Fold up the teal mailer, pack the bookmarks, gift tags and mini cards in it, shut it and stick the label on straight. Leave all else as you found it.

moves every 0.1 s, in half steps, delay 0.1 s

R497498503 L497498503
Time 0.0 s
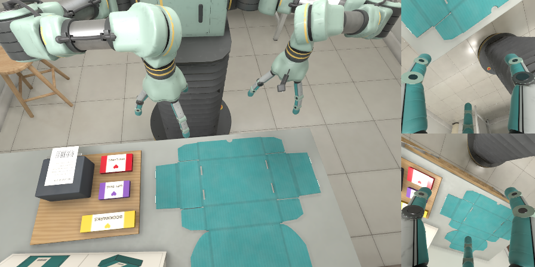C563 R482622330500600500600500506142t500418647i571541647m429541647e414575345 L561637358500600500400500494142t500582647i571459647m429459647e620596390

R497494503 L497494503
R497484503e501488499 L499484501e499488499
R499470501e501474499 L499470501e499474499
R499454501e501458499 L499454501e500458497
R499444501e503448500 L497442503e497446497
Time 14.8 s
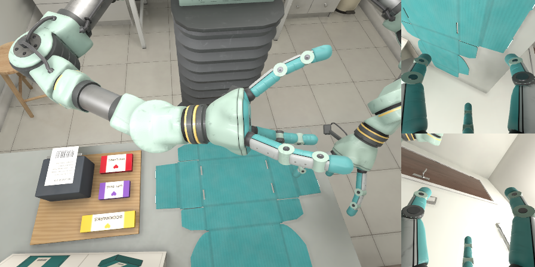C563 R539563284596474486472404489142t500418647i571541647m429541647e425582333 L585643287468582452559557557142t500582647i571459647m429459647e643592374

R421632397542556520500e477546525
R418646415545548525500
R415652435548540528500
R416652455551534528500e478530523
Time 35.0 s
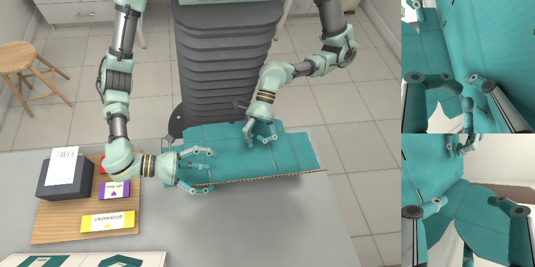C563 R507649296598519500517413453081t500449647i541524647m459524647e434636365 L545670328475557422467571562010t500498645i516491609m484490608e623638403

R437500474491498530500t500501500i501501500m498501500
R432494491485496527500
R440494509490496523500t500499501i504502501m496502501
R477504525506500517500
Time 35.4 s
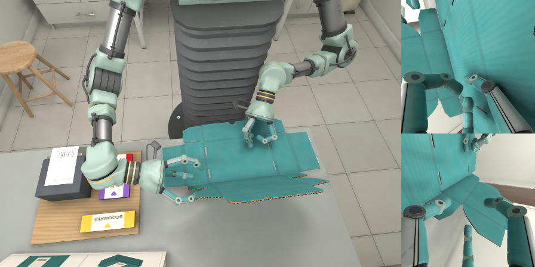C563 R497650291594535500532415458072t500454646i537522647m462522646e428630360 L545670328475557422467571562011t500497645i516491609m484490608e623638404

R518518536525506512500t500501500i498499500m501499500
R547526541534508510500t500508499i488494498m511494499e510516512
R554528542539510508500t500505500i496498500m504498500
R557530542540510507500t500511498i489493497m512493497
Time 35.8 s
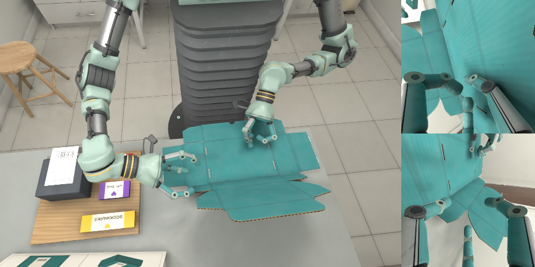C563 R496652296590543502538422450068t500457647i536521647m463521646e424630363 L545670328475557422467571562011t500497645i516491609m484490608e623638404

R555532540540510507500t500501501i501500501m500500501
R555532540540510507500t500503500i496498500m504498500
R554532542540510507500t500500501i502501502m498501502
R553532543540510507500t500503500i497498500m503498500
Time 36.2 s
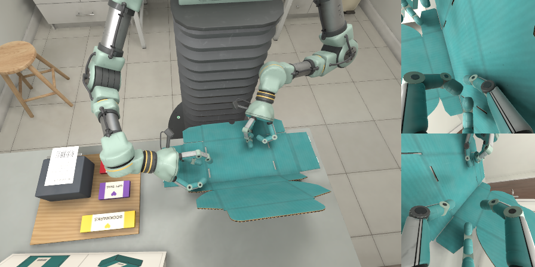C563 R505658303589545507537438431055t500463646i530517646m470518646e427632364 L545670328475557422467571562011t500497645i516491609m484490608e623638404

R558532540534510507500t500501500i499500500m501500500
R570524530523506505500t500505499i494497498m506497498
R584518521t500513496i485491494m515491494
R591514514t500504500i498499500m502499500
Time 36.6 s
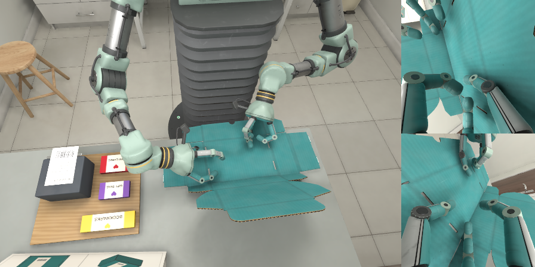C563 R515664310588547511535455418050t500466646i528516646m472516646e431635365 L545670328475557422467571562011t500497645i516491609m484490608e623638404

R583516511t500508498i490494497m510494497
R553524508t500496502i506504503m494503503
R524526503
Ri507504503m493504503
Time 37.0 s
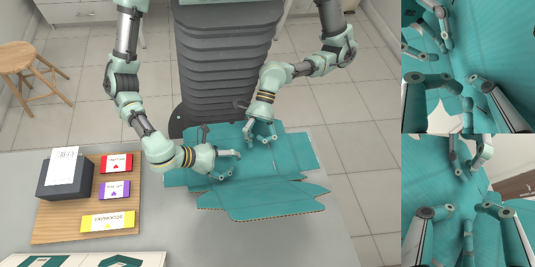C563 R529667312587547512535456417030t500475645i519511644m481511644e440638364 L545670328475557422467571562011t500497645i516491609m484490608e623638403

Rt500498501
R499508501
Rt500497502m496501501
Rt500496502
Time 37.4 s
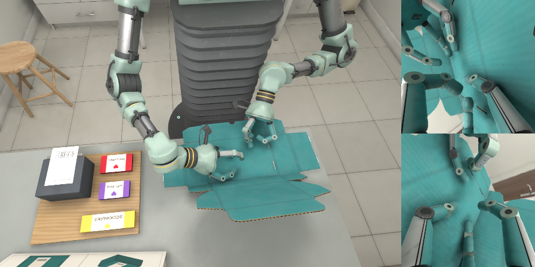C563 R530668312588547512535456417040t500473646i526515647m477515646e441638364 L545670328475557422467571562011t500497645i516491609m484490608e623638403

Rt500495502m495501501 L501516501
Rt500494502 L503500508
Rm494500501 L503478517
Rt500493502 L498474534508504491500t500515506
Rm494500501 L492480553516510482500e493502490
L484488561525514476500t500501500e482506481
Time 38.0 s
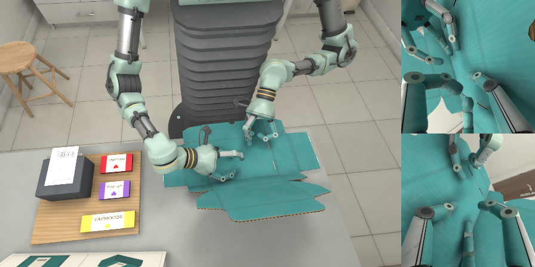C563 R530668312588546512535456417041t500472646i526515647m476515646e441638364 L545668330476559423468570563015t500509650i516491609m484490608e623638404

Rt500493502m494500501 L481494564529516472500t500491497e472512477
Rm493500501 L480496566531518472500t500490496
L480498566530518471500t500490496
Rt500492502 L480498566530518471500
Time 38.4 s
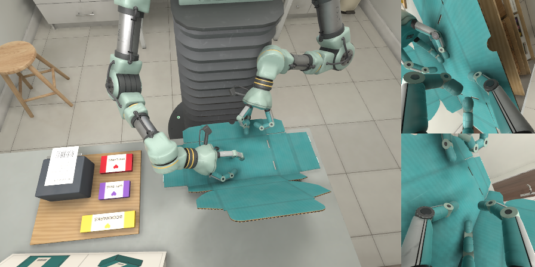C563 R530668311588547512535456417042t500471646i526515647m475515646e441638364 L543667340479573435484563576013t500506649i516491609m484490608e619640401

L480498566531518472500t500497499
Rm493500501 L481500564531516472500e419536496
Rt500492502 L481500562531516472500e412540506
Rm492501501 L485526549523512478500e445524509
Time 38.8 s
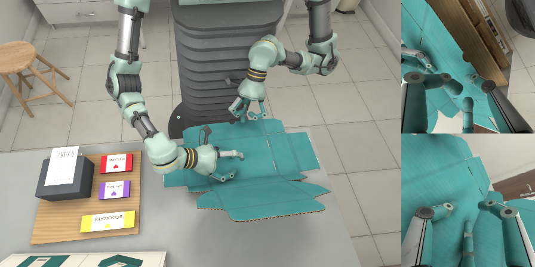C563 R530668311588546512535456417042t500471646i526515647m475515646e441638364 L540668352486586451502550587009t500500647i516491609m484490608e609645401

Rt500491502 L490554532512508487500e490506507
L499558499e521488489
L503536465e521482468
Rt500491503m492500502 L501492455e501488460
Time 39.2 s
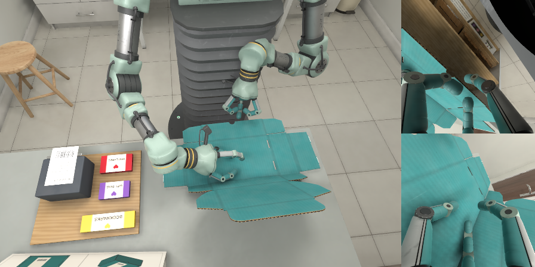C563 R530668311588546512535456417043t500471646i526515647m475515646e441638364 L538675358493591460512541591009t500500647i516491609m484490608e604648402

L496454463e479496464
L495432473499504510500e493492466
Rt500491502 L502428472497510521500e530476468
L510434460496516531500t500496498e564460469
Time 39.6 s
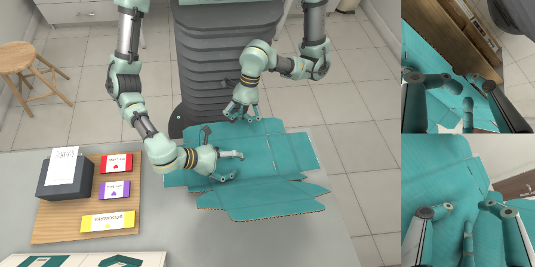C563 R530668311588546512535456417043t500471647i526515647m474515647e441638364 L537671352492591460512540591011t500503648i516491609m484490608e603646396

L514442450496518534500
L516452439496518537500t500492496
Rt500490502 L516464430496518537500t500491496
Rt500490502m493499501 L516478427493518537500t500490495
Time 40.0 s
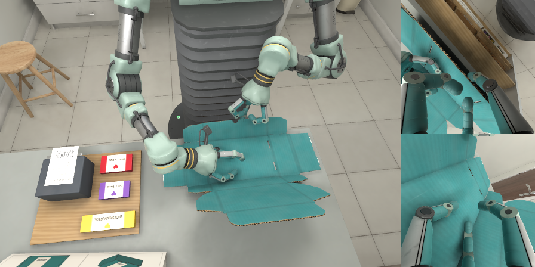C563 R530668311588546512534456417043t500471646i526515647m474516647e441638364 L538662345471588461513543589013t500507650i516491609m484490608e614640392

Rt500490502 L516492427493518537500t500490495
L514504434493518537500t500490495
L515510443493518537500
Rt500489502m493498501 L511510459494512527500t500491495
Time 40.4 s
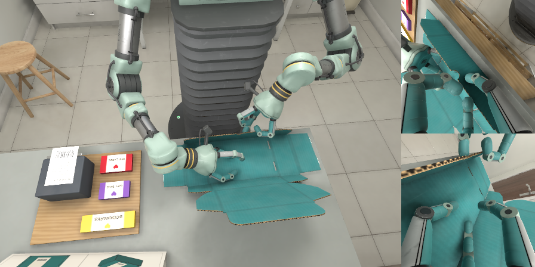C563 R530668311588546511534455417044t500471646i526515647m474516647e441638364 L540660334450579464513548587010t500502647i516491609m484490608e624634394

L508504477494506516500
L502494510t500496497
L497486541t500498499
Rm494498500 L493488567t500499500
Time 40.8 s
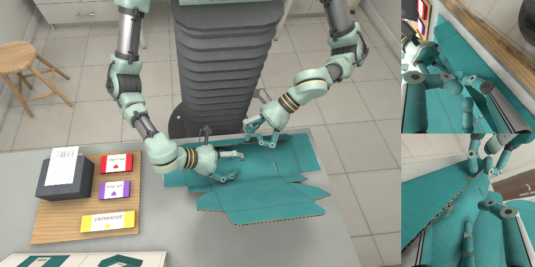C563 R530668311588546511534455417044t500470646i526515647m474515647e441638364 L541661330438571466512551585012t500495644i516491609m484490608e627633397

Rt500490502 L492496580t500501501
L510496589t500502501
Rm494498501 L536490593t500502501
L541486573t500504502
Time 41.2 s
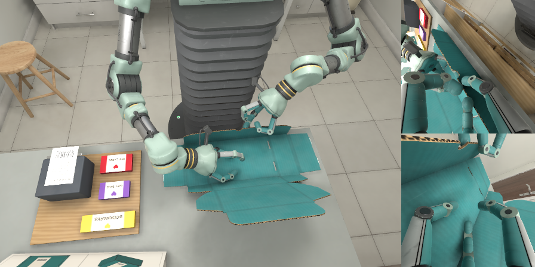C563 R530668311588546512534455417044t500470646i526515647m474516646e441638364 L540659342439571465512552585013t500495644i516491609m484490608e630634405

Lt500504502
Rt500490502 Lt500504502
L500498503
Rt500491502m495497501
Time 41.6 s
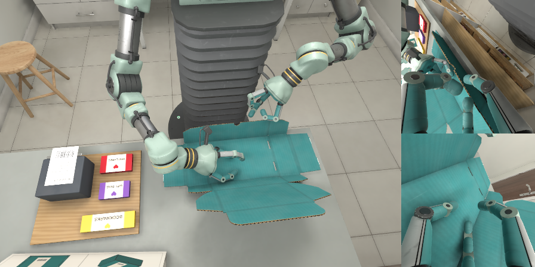C563 R530668311588546511534455417044t500470646i526515647m473516646e441638364 L546658351438571465511552585010t500498646i516491609m484490608e636629413

hold
hold
L521502503494512497500
Rt500492503 L541506506486522495500
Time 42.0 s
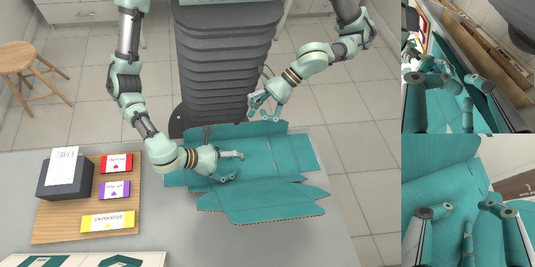C563 R530668311588546511534455417044t500470646i526515647m474515647e441638364 L546658351438571465512552585009t500500646i516491609m484490608e636629413

L560510506479530494500e553442528
Rm495497501 L563510506476534494500e552438526
Rt500492502 L564510505476534494500e549436521
Rm495496501 L562510503477534492500e544436514
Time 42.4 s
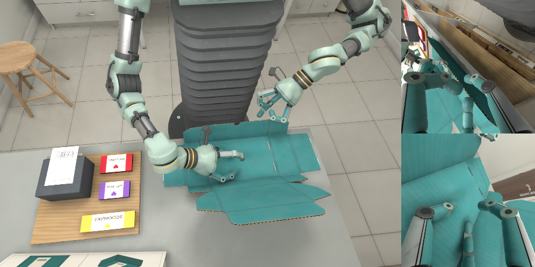C563 R530668311588546512534456417044t500470647i526515647m474516647e441638364 L555660352435569468528561575009t500500646i516491609m484490608e644621417

L562512500477534492500e537444510
L561516496477534492500
Rm496496501 L556522489476536494500
L552528485476536494500
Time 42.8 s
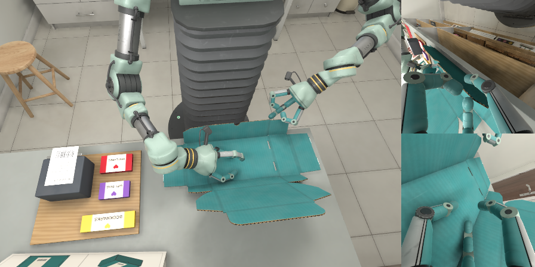C563 R530668311588546512534456417044t500470647i526515647m474516647e441638364 L566662352432568472544568559009t500500646i516491609m484490608e651611419

Rm496496500 L549532480477536492500
Rt500493501 L543530471477534492500
L529506448484534491500
Rm496495500 L511478423490534488500
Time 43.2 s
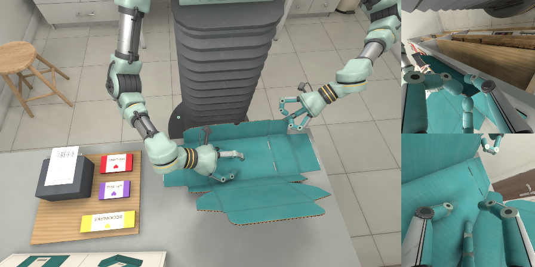C563 R530668311588546512534456417044t500470646i526515647m474516647e441638364 L574668348429567478557573539009t500500646i516491609m484490608e652609418

L488460413495530487500
L466460419497524489500
L444468437500518492500
L426474456498514493500
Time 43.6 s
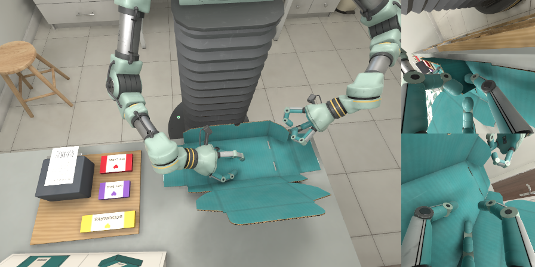C563 R530668311588546512534456417044t500470646i526515647m474515647e441638364 L572663334430571488566570526010t500501647i516491609m484490608e648612404

L416484482500512494500
L412494503498510496500t500498499
Rt500494502 L420508524498506496500
L433516534500504497500
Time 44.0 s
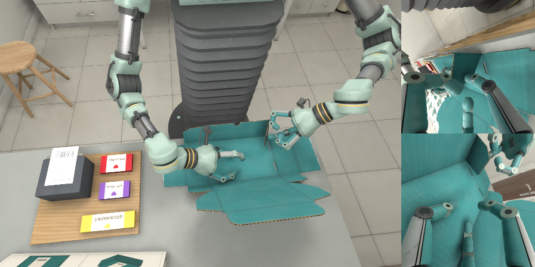C563 R530668311588546512534456417044t500470646i526515647m474515647e441638364 L558661331432573492570568521009t500500647i516491609m484490608e642615392

L456514527500504497500
L482504511
L523490475494502500500
Rm496495500 L560478441490502502500
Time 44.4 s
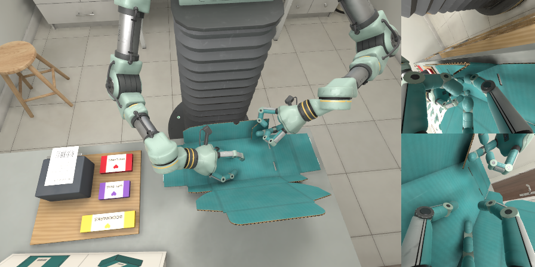C563 R530668311588546512534455417043t500470646i526515647m474515647e441638364 L552663335433574493572567520010t500499646i516491609m484490608e638618391

L590476417486502501500
L601484411486502501500
L607498414486500501500t500501501
L609510418485500502500
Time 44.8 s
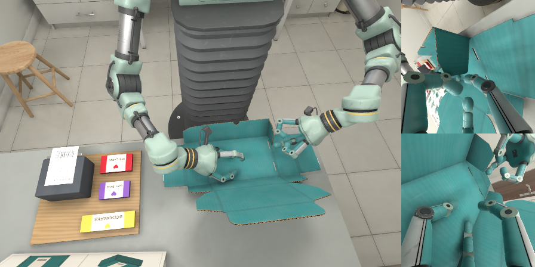C563 R530668311588546512534456417043t500470646i526515647m474515647e441638364 L566660321432573489572568514010t500499646i516491609m484490608e641614389

L610520422485500502500
L605524428485500502500
L573518451
Rt500494502 L537510475
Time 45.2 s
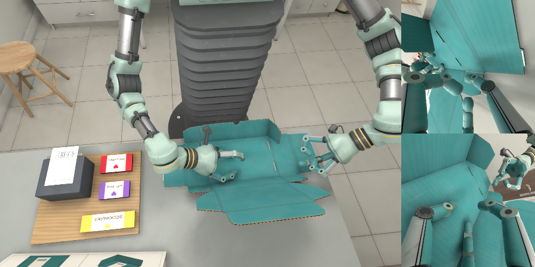C563 R530668311588546512534456417043t500470646i526515647m474515647e441638364 L584663308431571483570571508009t500500647i516491609m484490608e640613387

Rm496495500
L500498500
hold
hold
L503520462494500500500
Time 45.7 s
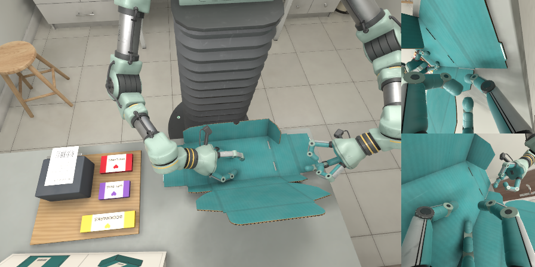C563 R530668311588546512535456417043t500471646i526515647m474515647e441638364 L587664305431570482570571507009t500500647i516491609m484490608e639614385

L503536429490500499500
L478532433
L452510469
Rt500494501 L446482520
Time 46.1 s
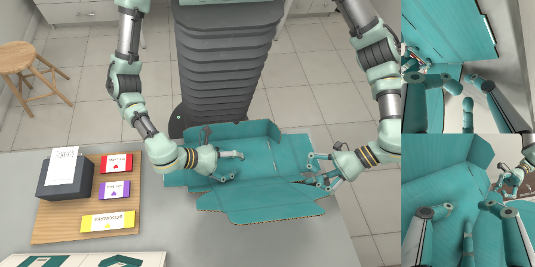C563 R530668311588546512535456417043t500471647i526515647m474515646e441638364 L586669296431569479570571504009t500500647i516491609m484490608e633616379

L454462558
L456456574503490500500
L446458570508482500500
Rm495495501 L427464549513474501500t500499499
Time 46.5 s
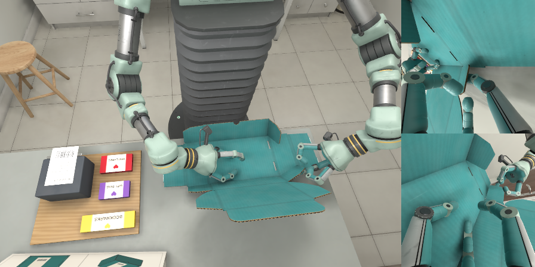C563 R530668311588546512534456417043t500471646i526515647m474515646e441638364 L578664304432570477571570506009t500501647i516491609m484490608e636616384

L415472524514472499500
Rt500494502 L411484499513470501500
R497510506 L414496478513470501500
L428508463513468501500
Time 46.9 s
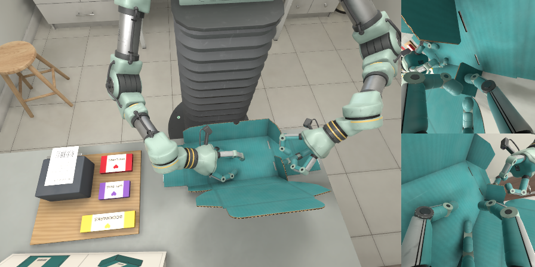C563 R530668311588546511534455417043t500470646i526515647m474515647e441638364 L565660308437572472569569524009t500501647i516491609m484490608e638616386

L442516457516470501500
L463514466513468501500t500499499
L482506484514470502500
Rm494496500 L503496511519478512500
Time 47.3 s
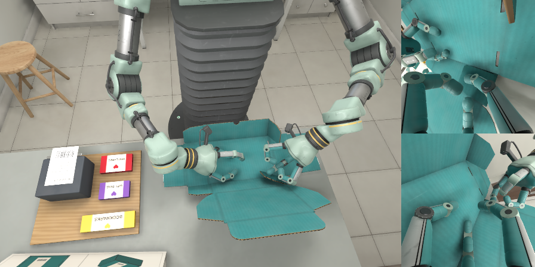C563 R530668311588546512534456417043t500470646i526515647m475514647e441638364 L556663301442575467562567541009t500499646i516491609m484490608e630619379

L518490530524486525500e516500523
L527486541527492533500t500500501
L529486543525494537500t500501501
L530486544527494539500
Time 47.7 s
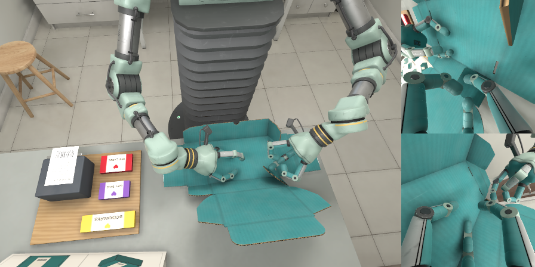C563 R530668311588546512534456417043t500471646i526515647m474515646e441638364 L558661306435571472549567556010t500499646i516491609m484490608e632619382

L530486544527494539500
L534486543527494539500
L536488541528494537500
L538488538528496540500
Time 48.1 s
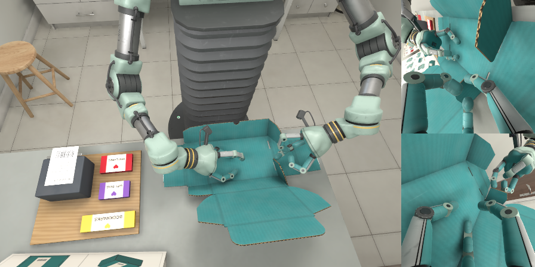C563 R530668311588546512535456417043t500471646i526515647m474515646e441638364 L563659314421558480532566568009t500500646i516491609m484490608e637619389

Rm494497501 L540490537528496540500
L545490531527494539500
L548492525528494537500
L552492518528494537500
